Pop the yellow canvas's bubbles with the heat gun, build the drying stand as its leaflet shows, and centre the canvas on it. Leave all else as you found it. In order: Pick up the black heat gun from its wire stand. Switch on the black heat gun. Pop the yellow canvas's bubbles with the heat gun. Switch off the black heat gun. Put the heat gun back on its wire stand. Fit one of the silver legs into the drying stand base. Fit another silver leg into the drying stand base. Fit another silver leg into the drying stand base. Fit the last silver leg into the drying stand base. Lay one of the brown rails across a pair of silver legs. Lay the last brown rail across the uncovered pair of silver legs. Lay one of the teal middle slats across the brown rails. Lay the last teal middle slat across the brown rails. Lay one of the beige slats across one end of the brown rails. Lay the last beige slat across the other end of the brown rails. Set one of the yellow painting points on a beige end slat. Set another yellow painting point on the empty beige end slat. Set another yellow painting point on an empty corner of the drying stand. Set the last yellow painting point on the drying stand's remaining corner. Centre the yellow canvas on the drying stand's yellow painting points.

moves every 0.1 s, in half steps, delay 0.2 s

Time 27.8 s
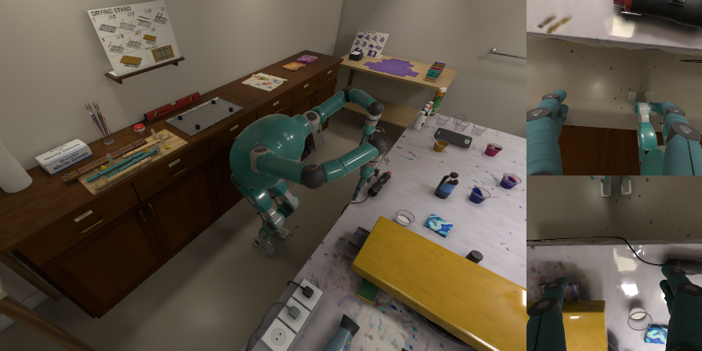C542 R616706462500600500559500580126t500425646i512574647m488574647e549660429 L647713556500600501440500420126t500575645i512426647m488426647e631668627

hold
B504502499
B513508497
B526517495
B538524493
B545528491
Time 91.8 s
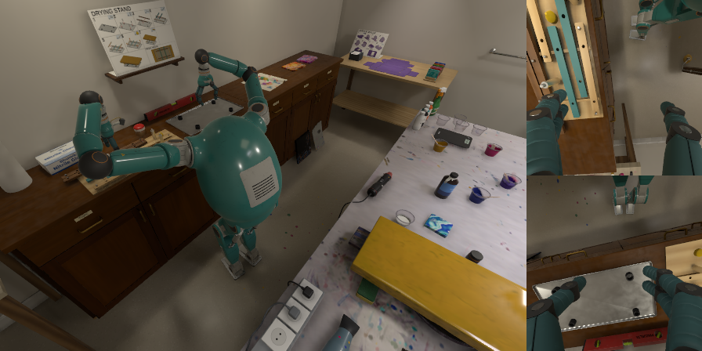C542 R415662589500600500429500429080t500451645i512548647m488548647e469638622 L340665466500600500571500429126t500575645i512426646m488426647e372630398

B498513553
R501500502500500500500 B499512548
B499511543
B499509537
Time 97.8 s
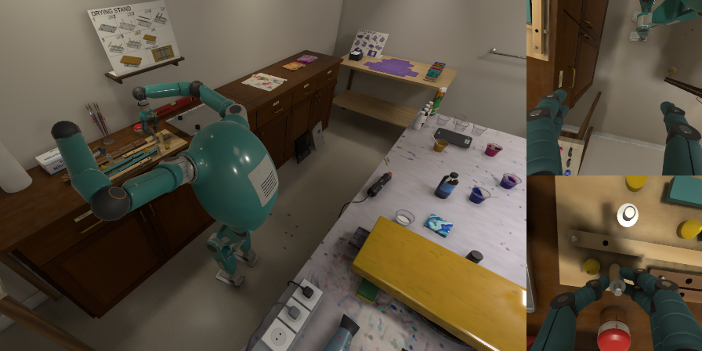C542 R338701569500600500455500411010t500487644i512515646m488512646e407649597 L349665419500600500589500455126t500575645i512426646m488426647e398630367

R500472500
R501446504e500466492
R508436523
R518444548
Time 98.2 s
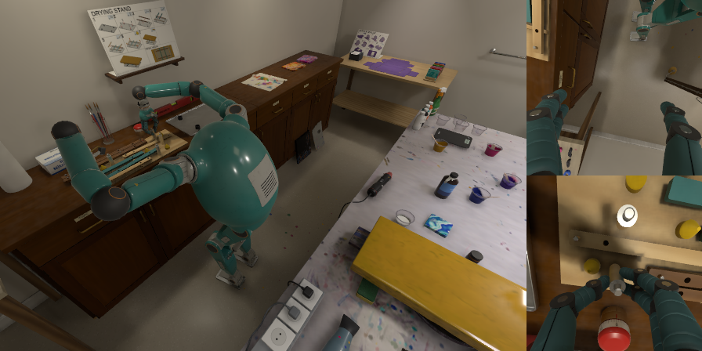C542 R338695569500600500454500411010t500487644i512515646m488512646e408646596 L349665419500600500589500455126t500575645i512426646m488426647e398630367

R526470573
R530488589
R533502594
R533506594
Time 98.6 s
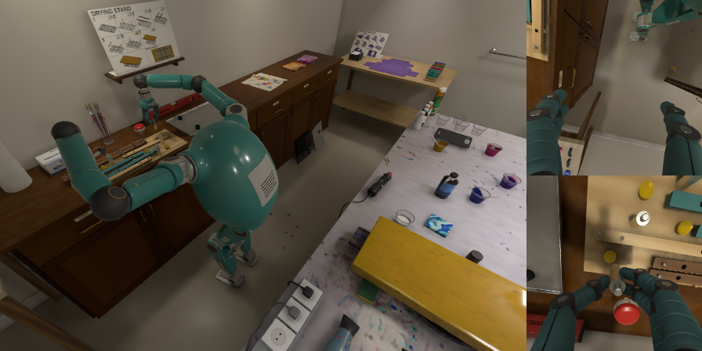C542 R344687584500600500455500411010t500487644i512515646m488512646e415643603 L349665419500600500589500455126t500575645i512426646m488426647e398629367

R533508594e543500532
R533508594
R533508594
R532510591501500498500
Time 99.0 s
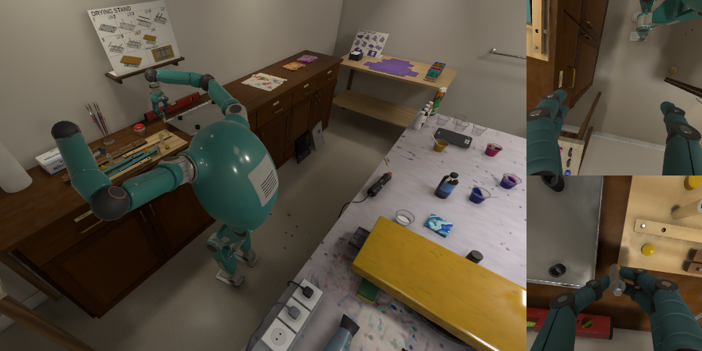C542 R350688602500600500455500411010t500487644i512515646m488512646e425643610 L349665419500600500589500455126t500575645i512426646m488426647e398629367

R527506577
R520504559
R510502532
hold
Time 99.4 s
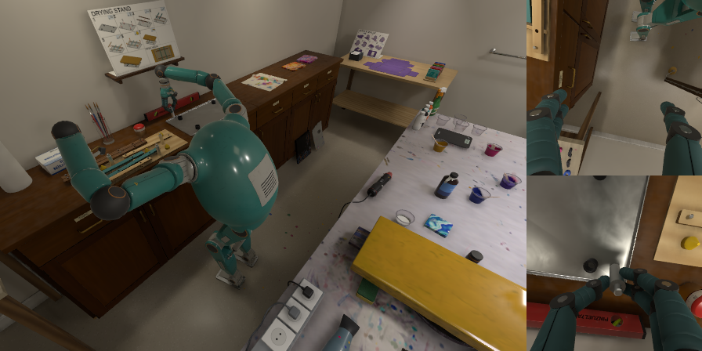C542 R357690621500600499455500411010t500487644i512515646m488512646e430645614 L349665419500600500589500455126t500575645i512426646m488426647e398629367

hold
hold
hold
hold
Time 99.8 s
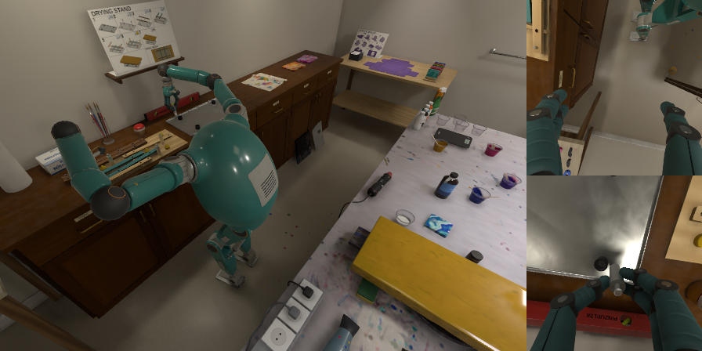C542 R357690623500600500455500411010t500487644i512515646m488512646e430645614 L349665419500600500589500455126t500575645i512426646m488426647e398629367

hold
R510508517498500501500
R517518536495500503500
R517522538493500504500
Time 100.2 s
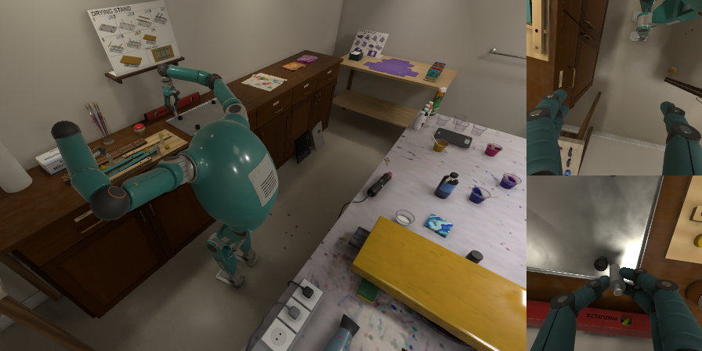C542 R357690623500600500455500411010t500487644i512515646m488512646e431646614 L349665419500600500589500455126t500575645i512426646m488426647e398629367

R513522528
R509518515498500501500
R501514504
R498514499
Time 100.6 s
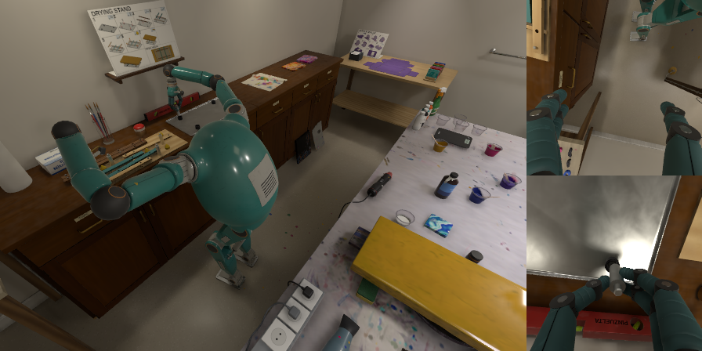C542 R361695630498600496455496411010t500487644i512515646m488512646e434648617 L349665419500600500589500455126t500575645i512426646m488426647e398629367

R500518500e499500502
R500518500
R500516500
R500516500
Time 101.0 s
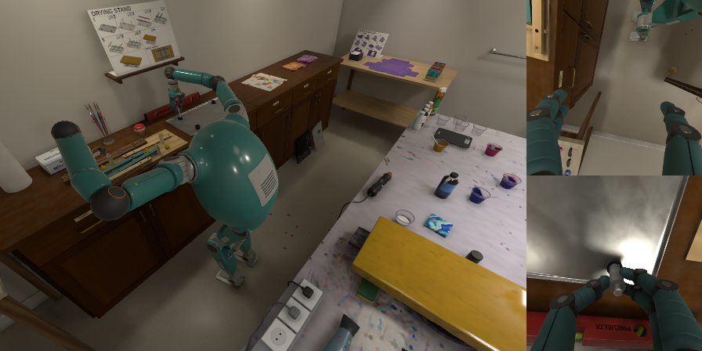C542 R361699630498600495455495411010t500487644i512515646m488512646e435649617 L349665419500600500589500455126t500575645i512426646m488426647e398630367

R502518501
R500510500
hold
Ri500488495
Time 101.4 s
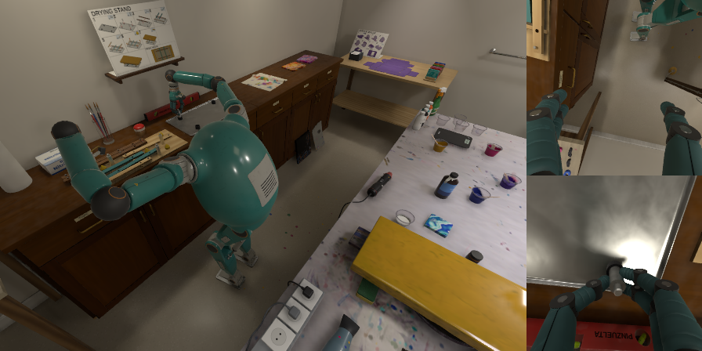C542 R361702630498600495455495411010t500487644i512515646m488512646e435650617 L349665419500600500589500455126t500575645i512426646m488426647e398630367

hold
Rt500508497i500491497m500494498
R500502500t500503499i500497499m500498499
Rt500499500i500501500m500501500
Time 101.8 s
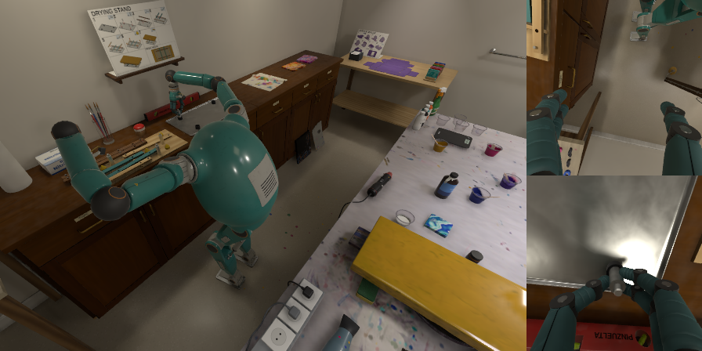C542 R361702630498600496455495411010t500487644i512515646m488512646e435650617 L349665419500600500589500455126t500575645i512426646m488426647e398630367

Rt500498500i500502500m500502500
Rt500497500i500503500m500503500
Rt500496500i500504500m500505500
Rt500490500i500511500m500512500
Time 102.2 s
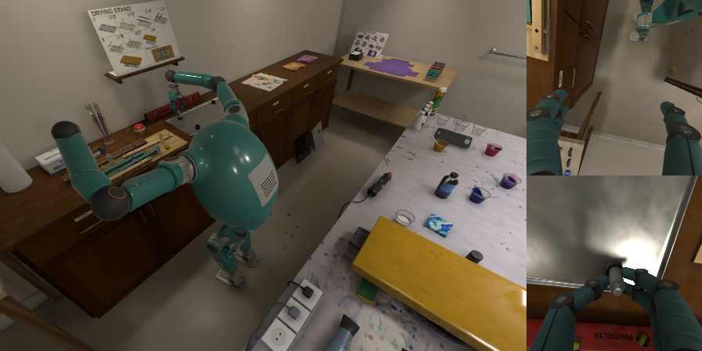C542 R361702630498600496455495411015t500484645i512517646m488514646e435651617 L349665419500600500589500455126t500575645i512426646m488426647e398630367

Rt500490500i500508500
hold
Rt500497501i500501501
hold
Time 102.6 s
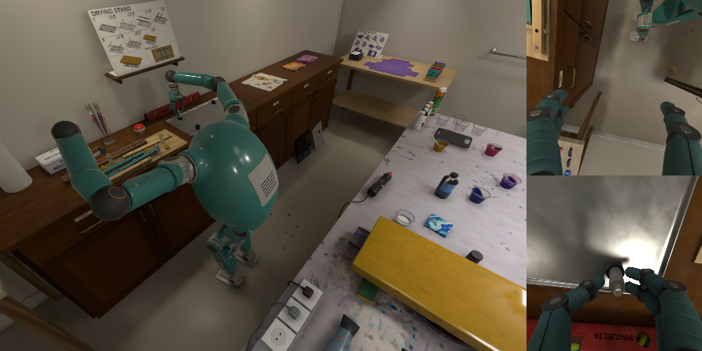C542 R361702630498600496455495411034t500474645i512526646m488525646e435651617 L349665419500600500589500455126t500575645i512426646m488426647e398630367

hold
R500494500
R500470500m500500501
R500444500
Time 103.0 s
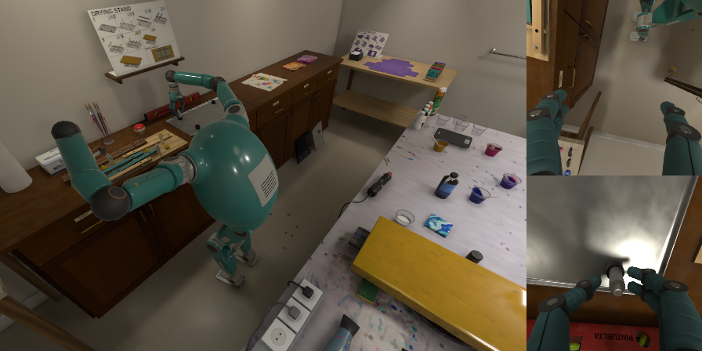C542 R361702630498600496455495411036t500473646i512526647m488526646e435650617 L349665419500600500589500455126t500575645i512426646m488426647e398630367

R500428492
R498426475
R496446443
R498472415501500498500e505480497
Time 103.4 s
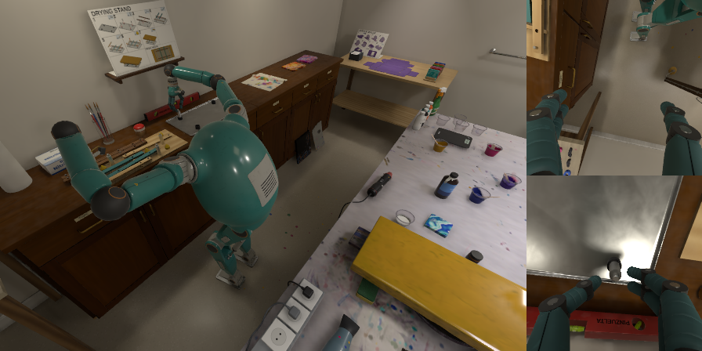C542 R361690629498600495455495411036t500473646i512526647m488526647e434645616 L349665419500600500589500455126t500575645i512426646m488426647e398630367

R497490402e503482497
R495498400501500498500
R496504398
R496506398500500500500
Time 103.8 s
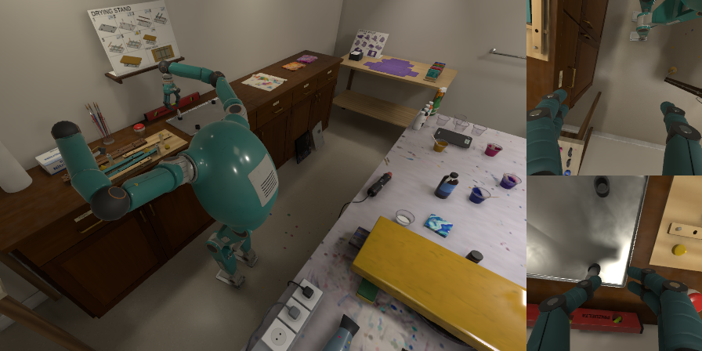C542 R360684610498600496455496411036t500473646i512526647m488526647e434641615 L349665419500600500589500455126t500575645i512426646m488426647e398629367

R496504398502500501500
R498502398
R497502396e466490479
R496502398501500498500e462488473
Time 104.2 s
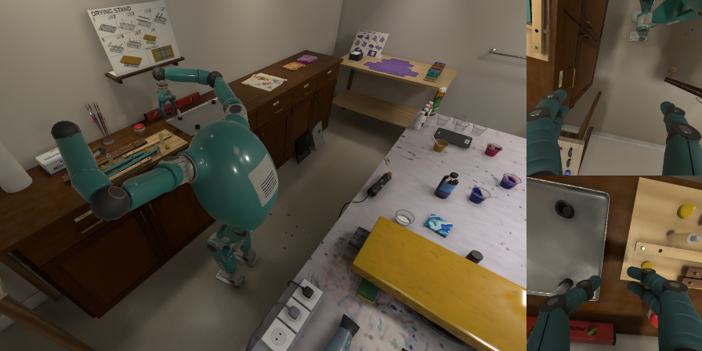C542 R359685588499600498455498411036t500473646i512526647m488526647e429641612 L349665419500600500589500455126t500575645i512426646m488426647e398629367

R498504398e458492470
R496504398e455492465
R496502398500500500500
R496502398
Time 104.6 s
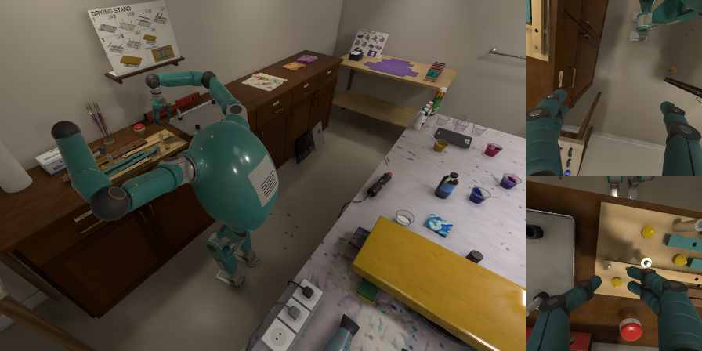C542 R359685565499600499455499411036t500473646i512526647m488526647e419639605 L349665419500600500589500455126t500575645i512426646m488426647e398630367

R495504400
R497504402501500498500
R498502415
R498502435e473490462
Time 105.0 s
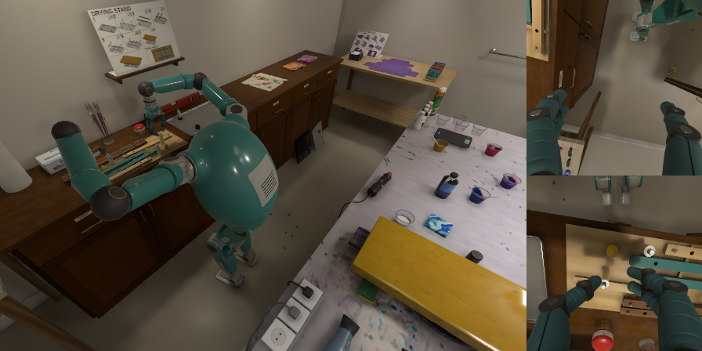C542 R358686539500600500455500411036t500473646i512526647m488526647e408638594 L349665419500600500589500455126t500575645i512426646m488426647e398630367

R498502467
R499500489
hold
hold
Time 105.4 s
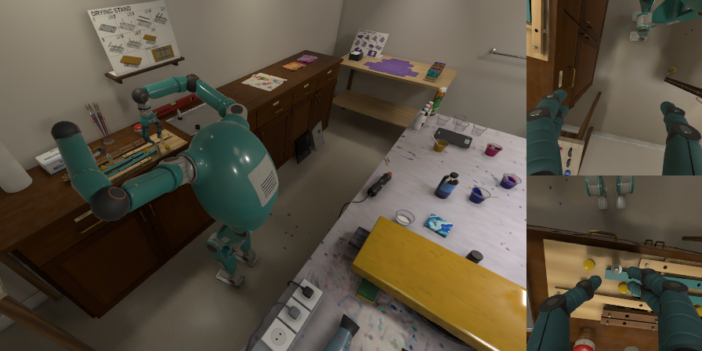C542 R358687531500600500454500411036t500473646i512526647m488526647e404637589 L349665418500600500589500455126t500575645i512426646m488426647e398630367

hold
R500522500502498501500
R501542498
R501548498
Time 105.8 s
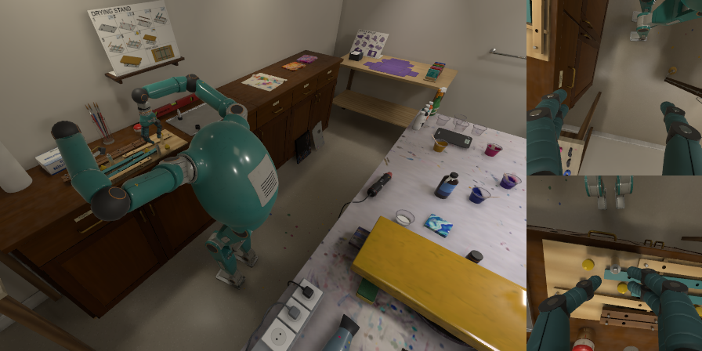C542 R358688530500600500455500411036t500473646i512526647m488526647e404638589 L349665418500600500589500455126t500575645i512426646m488426647e398630367

R500544500
R500540500
R501534498
R500520500
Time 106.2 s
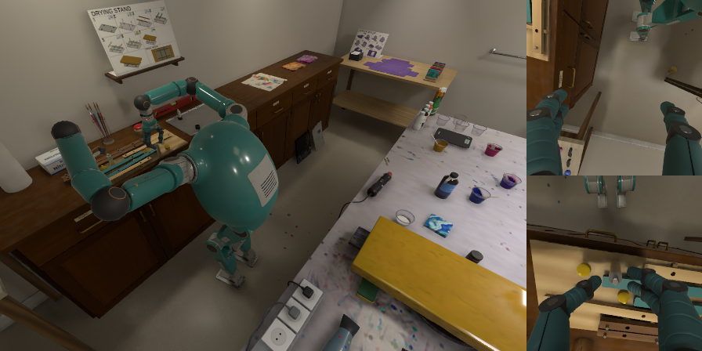C542 R358697530500600501455501411036t500473646i512526647m488526647e403643590 L349665419500600500589500455126t500575645i512426646m488426647e398630367

hold
R500500500
hold
Rt500505500i500495500m500495500
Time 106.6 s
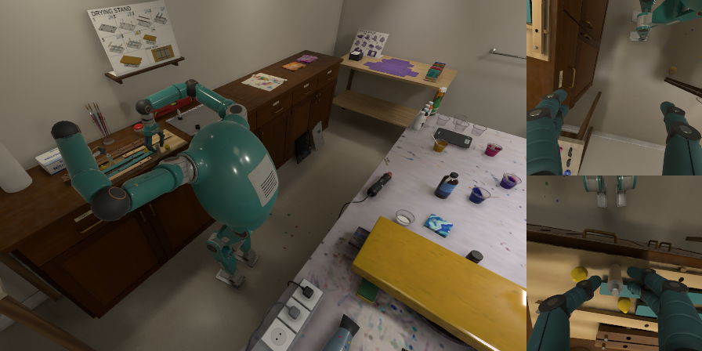C542 R358701530500600501455500411036t500473646i512526647m488526647e403644590 L349665419500600500589500455126t500575645i512426646m488426647e398630367

Rt500513500i500487500m500487500
Rt500513500i500487500m500487500
Rt500505499i500496499m500496499
Rt500513495i500489496m500489496
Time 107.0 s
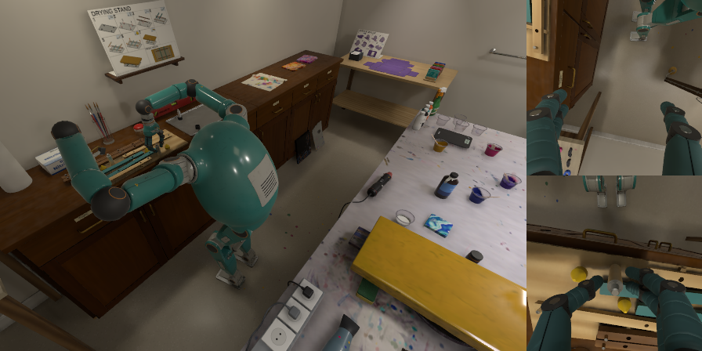C542 R358701530500600500455500411016t500483646i512516647m488517647e403644590 L349665419500600500589500455126t500575645i512426646m488426647e398630367

Rt500514494i500489496m500489496
Rt500516493i500487495m500487495
Rt500516493i500486495
Rt500515493i500487495
